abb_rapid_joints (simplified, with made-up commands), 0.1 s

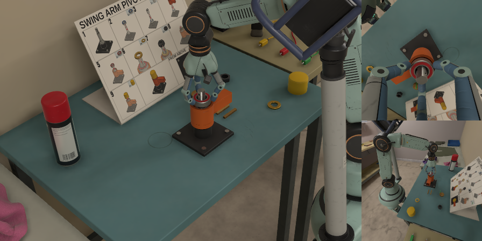R joints -28 3 96 -5 72 4, 379 186 157, 0 -1 -100, 90 43 0, 52, tips 0 -34 147, 31 17 147, -28 17 146. Torso joints 247. Base. Camera -506 1112 1104, 56 -53 -63, -72 -70 -5
MoveAbsJ [-27.7,3.0,96.4,-5.0,72.5,3.7], v10, fine, tool0;
g_MoveTo 51.8;
Set_thumb [0.0,-34.2,146.6];
Set_index [30.6,17.5,146.6];
Set_middle [-27.7,16.6,146.4];
Set_torso [246.5];
Set_base [0.0,0.0,0.0];

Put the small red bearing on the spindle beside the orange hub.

MoveAbsJ [-27.9,2.7,95.3,-4.9,73.9,3.7], v60, fine, tool0;
g_MoveTo 45.2;
Set_thumb [0.0,-29.7,146.1];
Set_index [25.7,15.0,146.1];
Set_middle [-24.3,14.1,145.9];
Set_base [0.1,0.1,0.0];
